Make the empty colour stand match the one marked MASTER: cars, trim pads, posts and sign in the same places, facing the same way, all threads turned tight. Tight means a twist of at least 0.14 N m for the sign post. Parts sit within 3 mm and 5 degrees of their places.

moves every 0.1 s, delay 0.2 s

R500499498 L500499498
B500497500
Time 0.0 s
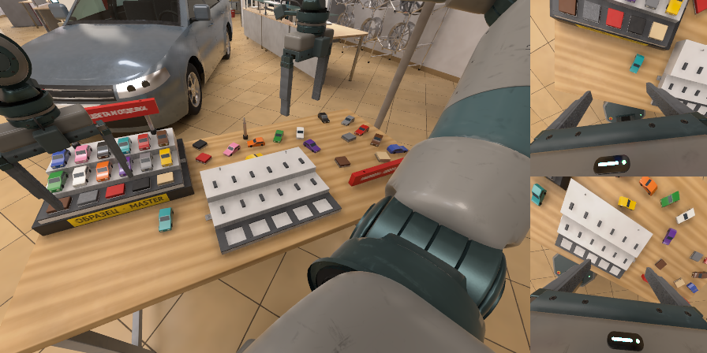C544 R524565391500600500572500569128e597500346 L403586330500600500572500569128e366531254 E456544

B502491498
B503482496
B505472494
B506463493
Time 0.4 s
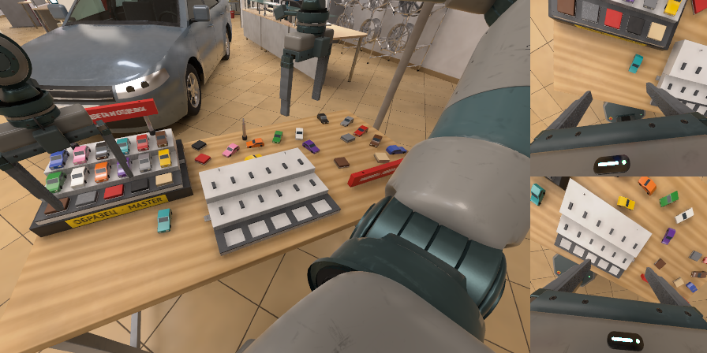C544 R525565391500600500572500569128e597501347 L404586330500600500572500569128e367531255 E456544

B508455492
B508449490
B509444489
B510440488
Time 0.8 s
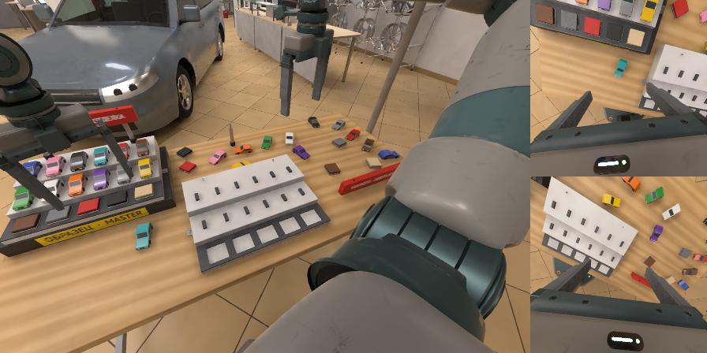C544 R525565391500600500572500569128e596501345 L404586330500600500572500569128e365531252 E456544

B510436487
B510435487
B511435487
B511436487
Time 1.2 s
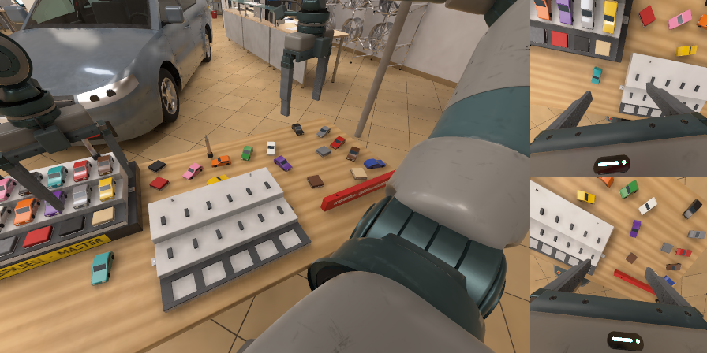C544 R525565391500600500572500569128e595501344 L404586330500600500572500569128e365531251 E456544

B510438488
B509442489
B508447490
B507454491
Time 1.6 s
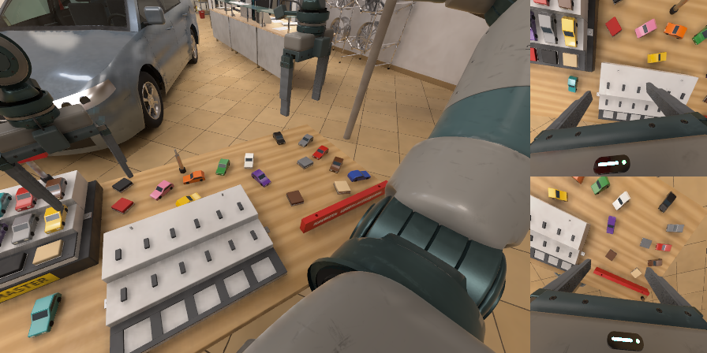C544 R524565390500600500572500569128e595500343 L403586330500600499572500569128e364531251 E456544

B506462492
B505470494
B504479496
B503488498
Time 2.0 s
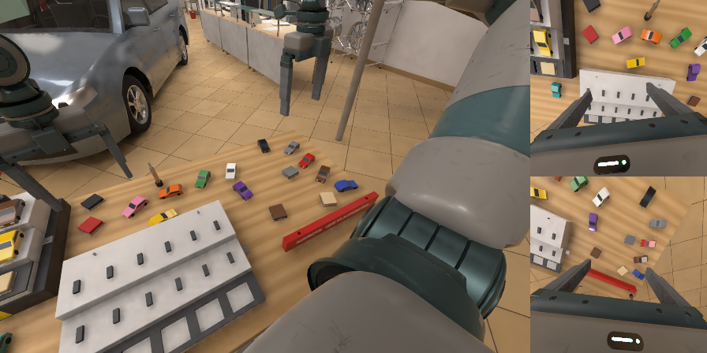C544 R524565390500600500572500569128e595500344 L403586329500600499572501569128e364531252 E456544

hold
hold
R500498498 L500499498
hold
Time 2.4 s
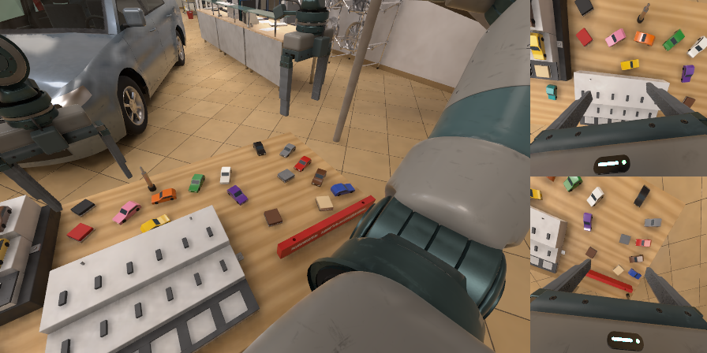C544 R524565390500600500572500569128e597500346 L403586329500600499572500569128e366531253 E456544

hold
hold
hold
hold
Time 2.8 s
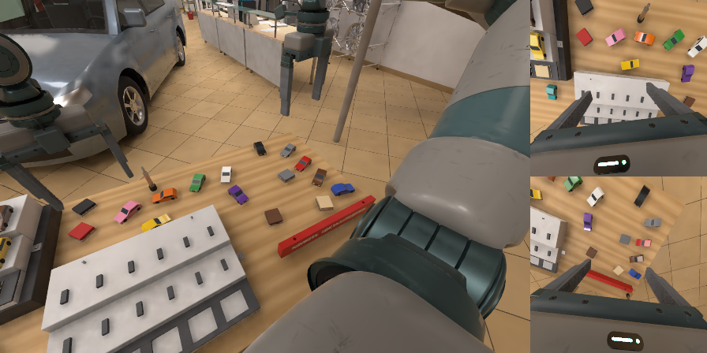C544 R524565391500600500572500569128e597500346 L403586330500600500572500569128e366531254 E456544

hold
R501499499
R503500502500501501500
R506500505500502502500
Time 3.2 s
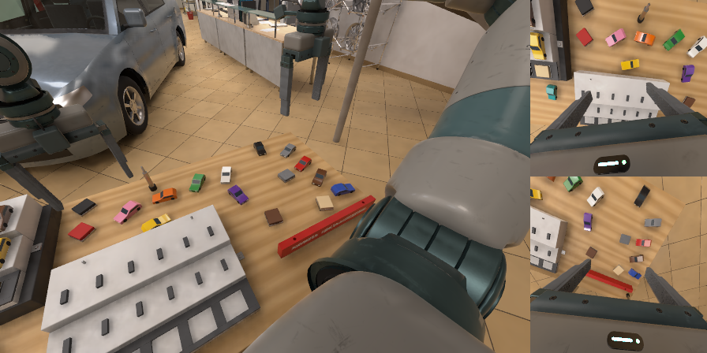C544 R524565391500600500572500569128e597500346 L403586330500600500572500569128e366531255 E456544

R510501509501504502500
R514502513501506503500
R517504517501507504500
R521506521501508505500
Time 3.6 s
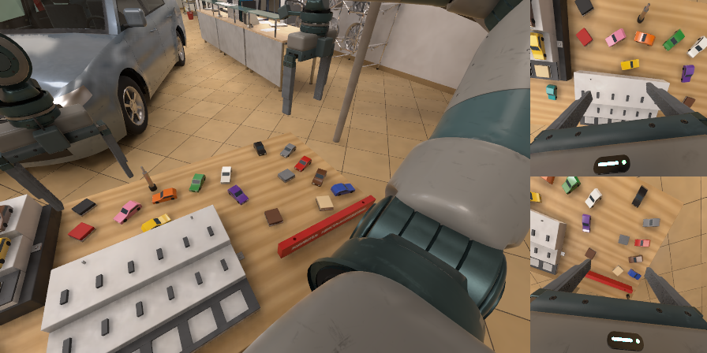C544 R526566393498600500574501567128e599502346 L403586330500600500572500569128e366531254 E456544

R524509524501509506500e516524500
R527513527501511506500
R529518529500512507500
R531522530500513507500
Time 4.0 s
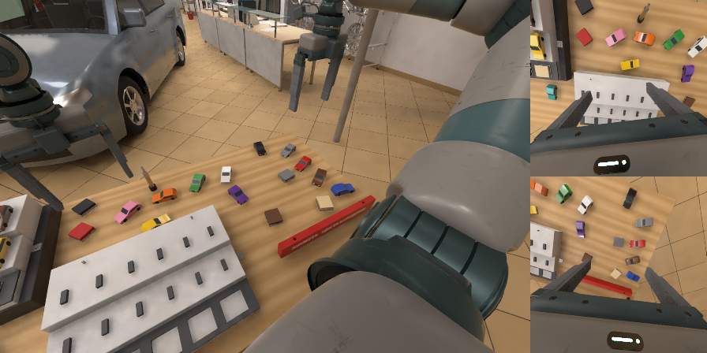C544 R533568400492600501580505560128e604509346 L403586330500600500572500569128e366531254 E456544

R531528531499513507500
R530534531498513507500e512547507
R527540531498512506500e508549509
R523546530497512506500e503554513
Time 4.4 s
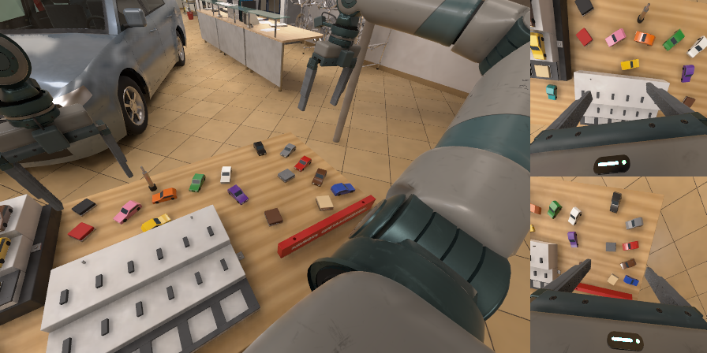C544 R543575410484599502587513548128e610521346 L403586330500600500572500569128e366531254 E456544

R517551529496511505500e499556513
R511555527496511505500e493558518
R503559525495509504500e486558519
R495560524495508503500e480559522
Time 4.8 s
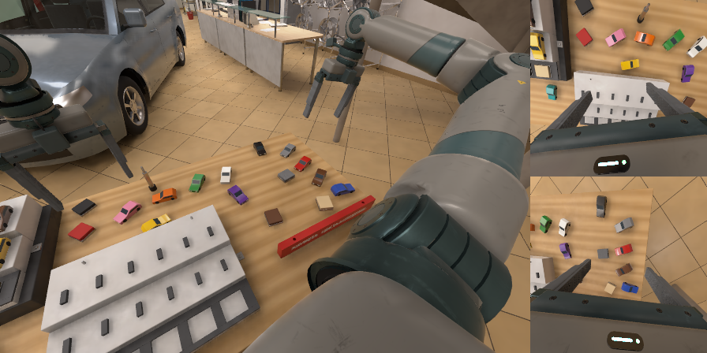C544 R550590420477597501591521536128e612537349 L403586330500600500572500569128e366531254 E456544

R486560522495506502500e472557525
R478559521495505500500e465553526
R469556519495503499500e459549526
R462551518496502498500e453543528
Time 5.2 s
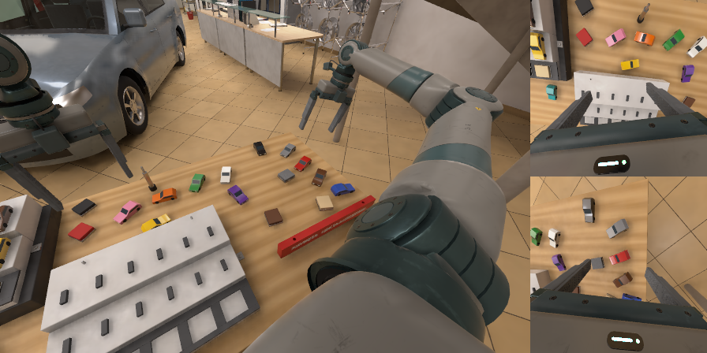C544 R548609428473596496592527527128e608554355 L403586330500600500572500569128e366531254 E456544

R456545517497500497500e448535529
R452539517498499496500e445529527
R450532516499498495500e443519527
R448524515500497494500e441514525
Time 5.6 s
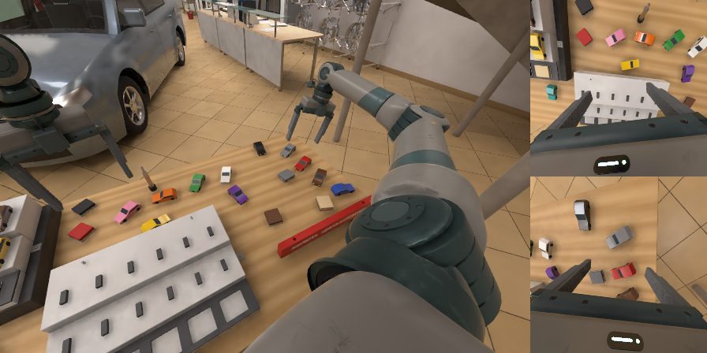C544 R537626434475596491593527524128e595568363 L403586330500600500572500569128e366531254 E456544

R448517515501497493500e440508523
R449510514502496493500e440504521
R451503514503496493500e442498519
R454497513504496493500e444495517
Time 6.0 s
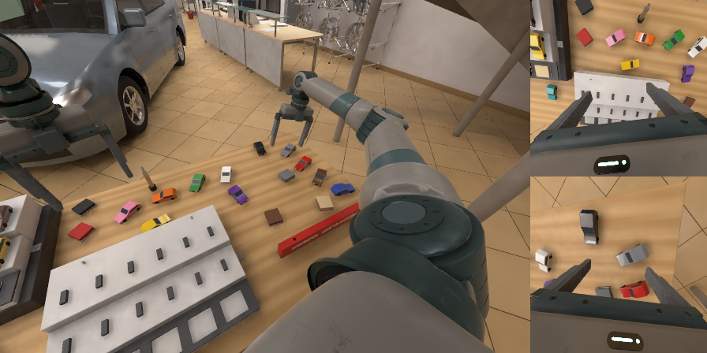C544 R521635440481598489594521526128e577573371 L403586330500600500572500569128e366531254 E456544

R458493513505496492500e447491514
R462489512505496493500e450490512
R466487511505497493500e454489509
R470485510505497494500e459488507
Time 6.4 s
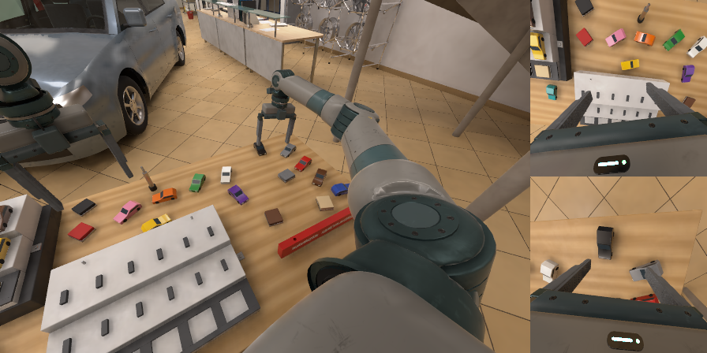C544 R507635445489599492594513531128e561572376 L404586330500600500572500569128e366531254 E456544

R474485509505498494500e464486505
R479485507505498495500
R484486506504499496500
R488489504503499497500
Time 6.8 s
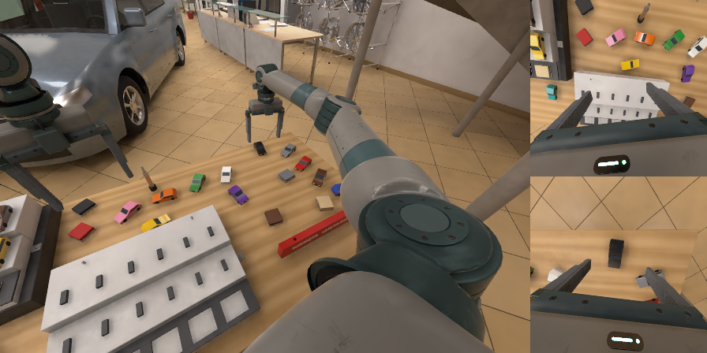C544 R498631448496600496594505534128e549568379 L404586330500600500572500569128e367531254 E456544

R492492502502499498500
hold
hold
hold
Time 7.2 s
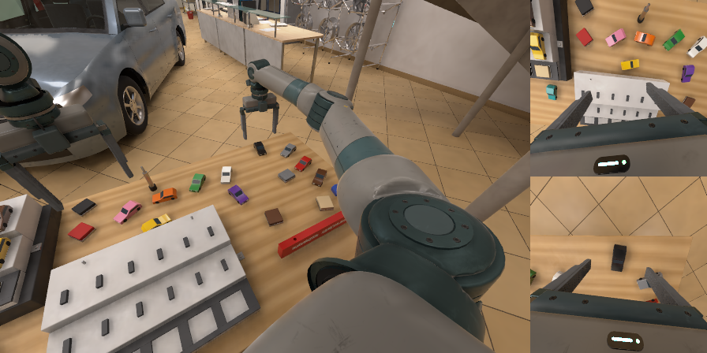C544 R494628450500600499594500535128e543565380 L404586330500600500572500569128e367531254 E456544

hold
hold
R500498498
R500497497
R500497496
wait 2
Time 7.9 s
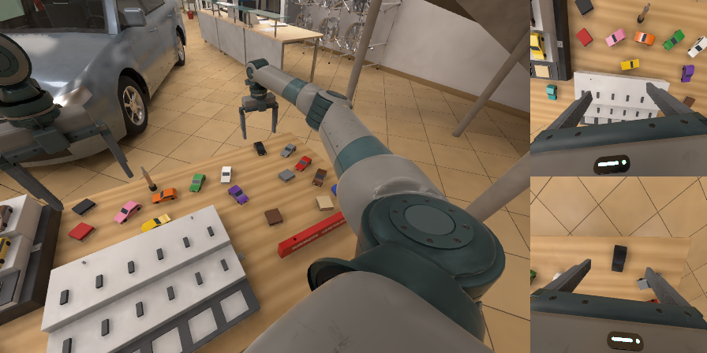C544 R494628450500600500593500536128e542565380 L404586330500600500572500569128e367531254 E456544

hold
hold
E510501
E534503
E567506
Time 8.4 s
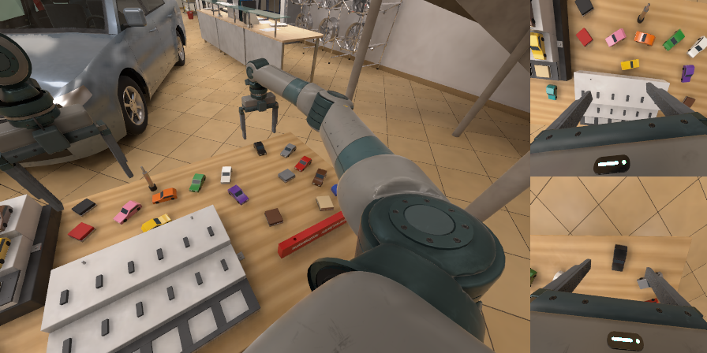C544 R493627450500600500593500536128e543565380 L404586330500600500572500569128e367531254 E456544

E599509
R500498498 E619511
E623511
E609510
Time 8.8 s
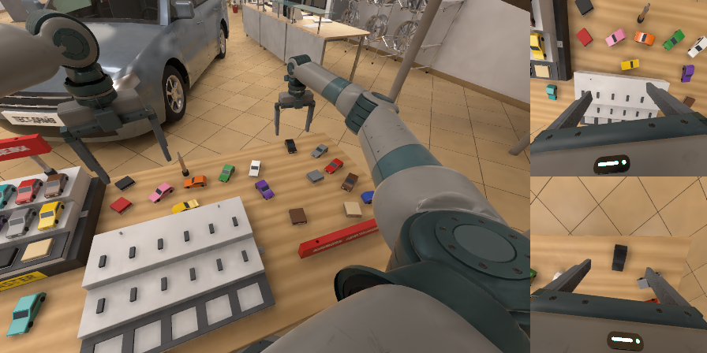C546 R542627445500600500599500514128e575565366 L428585348500600500586500551128e375531283 E469545

E580507
hold
hold
hold
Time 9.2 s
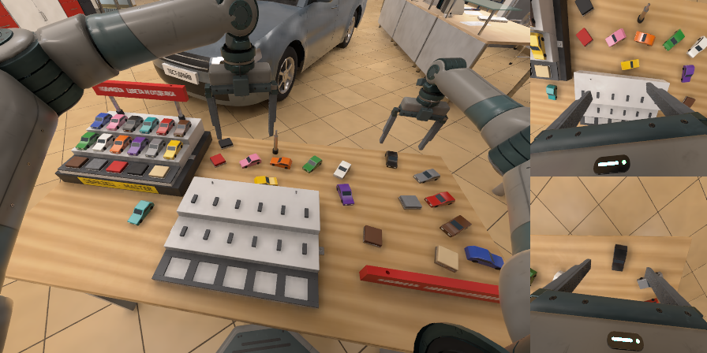C548 R636626401500600500594500467128e629564316 L490585367500600500600500506128e413530334 E496548

hold
hold
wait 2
R499506499500500500460 L490500497
R499514499500500500460 L479500495
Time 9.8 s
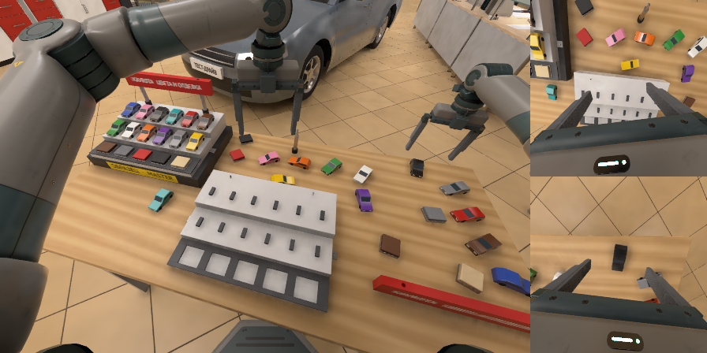C548 R648626391500600500592500460128e635564306 L500584368500600500600500499128e420530339 E500548

R499520498500500500460 L460501492
R499521498501500500475 L443502489
R499515498 L427503486
L417503484e425508474
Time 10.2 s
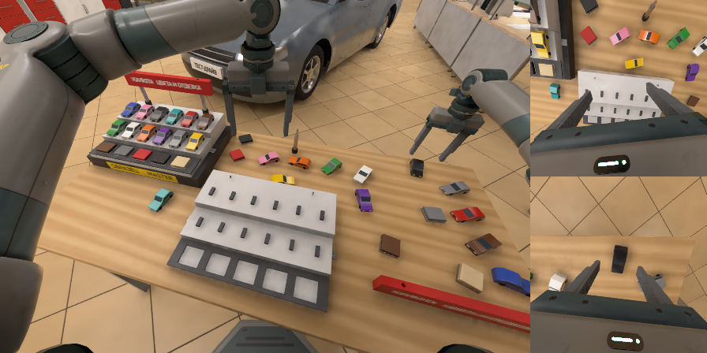C548 R648630391500600500592500460072e634565306 L492585366500600500600500499128e415530338 E500548

L412503482e423508468
L411504482500500500500e423509462
L410504481e427511458
L410504482e431511454
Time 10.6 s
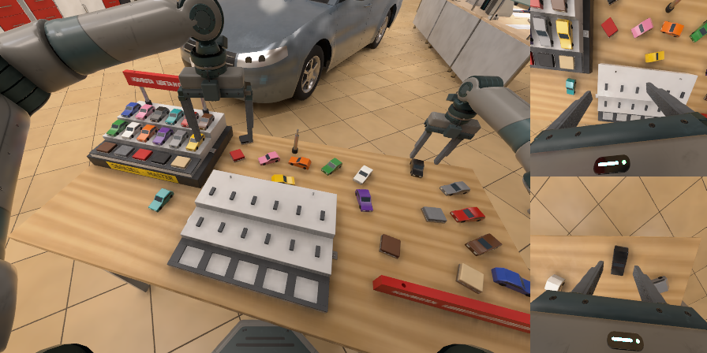C548 R648634391500600500592501460070e635568306 L467586362500600501600500499128e392533331 E500548

L410504482
L410504482
L410504482
L409504482
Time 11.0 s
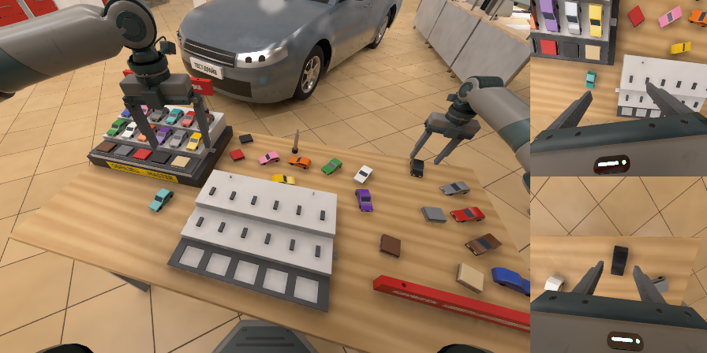C548 R648634391500600500592501460070e635568306 L439588357501600501600499499128e369536317 E500548

L409504482
L410504482e458510440
L410504482e463508440
L411504482
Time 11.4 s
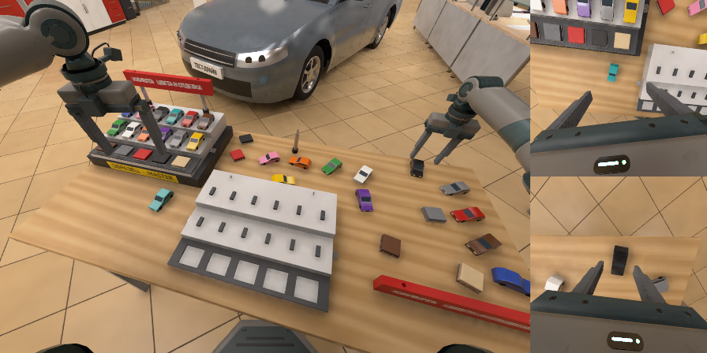C548 R648634391500600500592501460070e635568306 L411589353501600500600499499128e351541299 E500548

L415504483
L422503484
L437502487
L454501490
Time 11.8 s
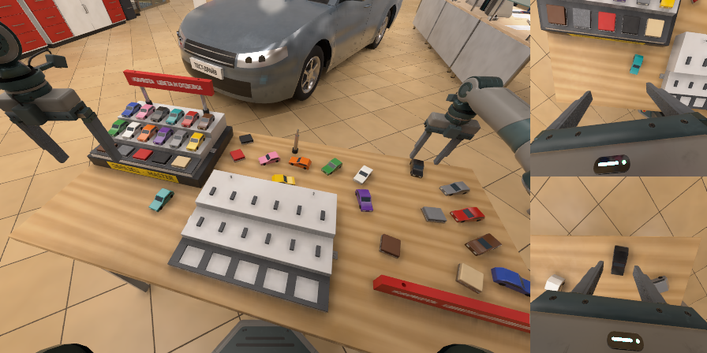C548 R648634391500600501592500460070e635568306 L383591348501600500600499499128e340543280 E500548

L473501493
L486500496
hold
hold
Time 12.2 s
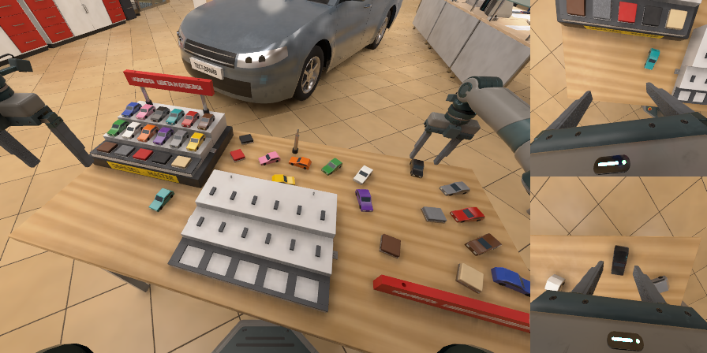C548 R648634391500600500592500460070e635568306 L369592345501600500600499499128e336545270 E500548

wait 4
R501500499 L501499499
L501498498
hold
hold
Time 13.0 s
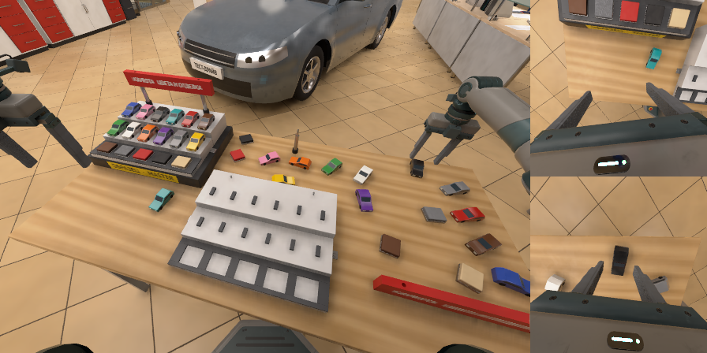C548 R649634391500600500592500460070e635568306 L368592345500600500600500499128e335546269 E500548

hold
hold
R500505499500501500500
R500512500
R500523500
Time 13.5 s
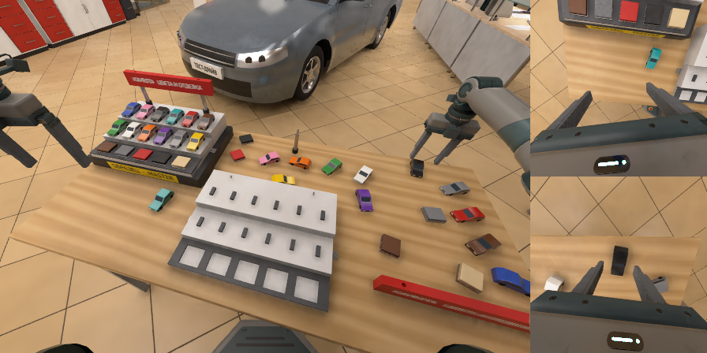C548 R649634391500600500592500460070e635568306 L368591345500600500600500499128e335545269 E500548

R501530500500501500500
R500530499
R500525499
R500516499
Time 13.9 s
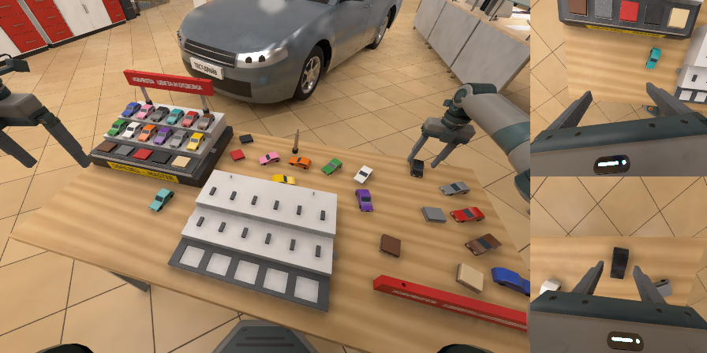C548 R649640391500600500591500459070e633570307 L368591345500600500600500499128e335545269 E500548

R500507499500500499500
hold
hold
hold
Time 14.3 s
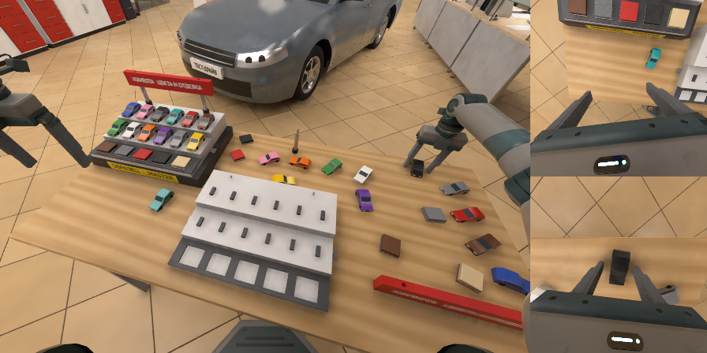C548 R649646392500600500591500459070e632573308 L368591345500600500600500499128e335545269 E500548

R500499498500500500460
R500499498500500500460
R500499498500500500460
R500499499500500500462
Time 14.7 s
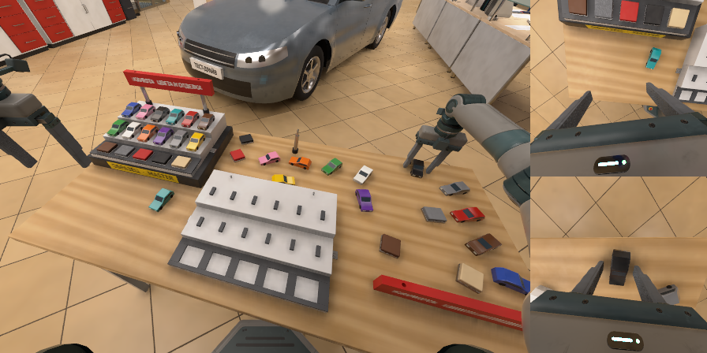C548 R649647391500600500591500459065e632573308 L368591345500600500600500499128e335545269 E500548

R500499499
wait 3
R497490498
R491482496
R476473491e513491489
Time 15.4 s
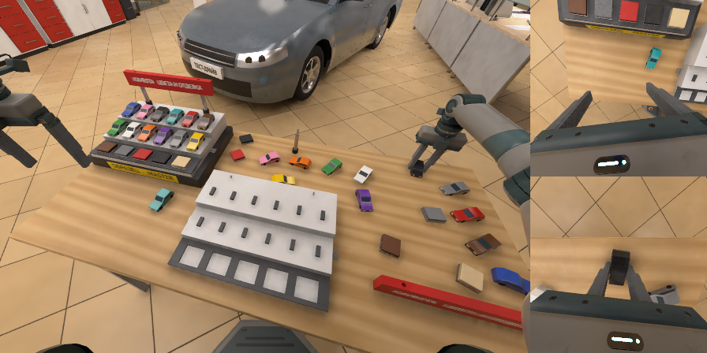C548 R649647391500600500591499459037e632573308 L368591345500600500600500499128e335545269 E500548

R458470486500499501500 L500499499
R440472480500498501500
R427476476
R419479473499498501500
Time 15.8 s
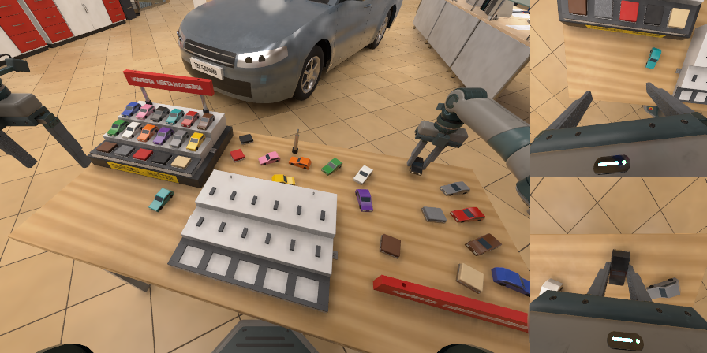C548 R643640390501600500591499459037e636571304 L368591345500600500600500499128e335545269 E500548

R416480472499497501500e501501499
R415481472e497501503
R415481472499497501500e492501509
R414481472e487503514
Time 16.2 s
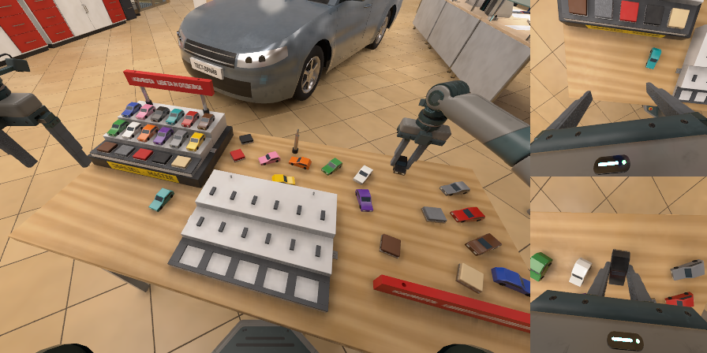C548 R619633383501600501592499461037e639572300 L368591345500600500600500499128e335545269 E500548

R414481472499497501500e482504519
R414481472e477503524
R414482472499497501500e473500528
R414484472e470494531
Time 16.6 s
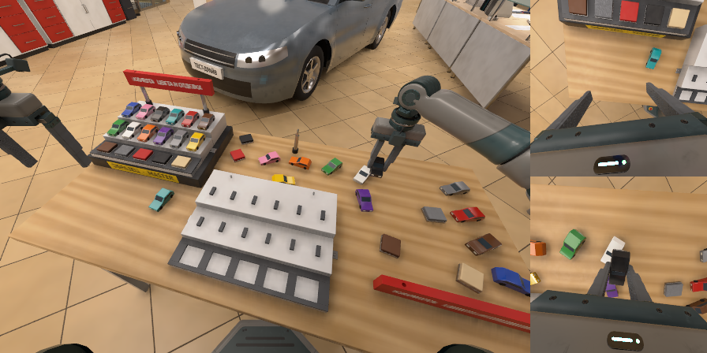C548 R593627375501600501593499464037e637572303 L368591345500600500600500499128e335545269 E500548

R414486472499498501500e466490534
R414490472499498501500e462484536
R414493472499497501500e456488537
R414496472e450494537
